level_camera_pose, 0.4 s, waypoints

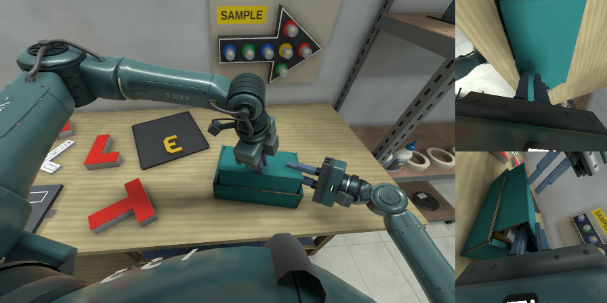R 171 406 323, -82 17 54, 3 -94 35, 19. L 84 366 305, 25 96 10, 48 -21 85, 12. Base. Head 15 46. Camera 508, 0 72 69, 100 0 0
R543602331418517554503406535019 L521591326525596510548479585012 B500500500 E500500

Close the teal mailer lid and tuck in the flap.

R556602329418518554503406535018 L521594327525596510548478585012 B500501500 E499500
